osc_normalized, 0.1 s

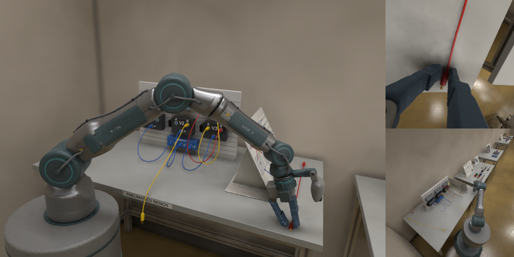R 347 -669 14, 2 -32 -95, 4 -95 32, 19. Base. Camera -523 -722 593, 85 43 -31, 46 -89 3

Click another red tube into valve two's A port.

[0.000, 0.001, -0.007, 0.004, 0.000, -0.001, 0.83, 0.000, 0.000, 0.000]
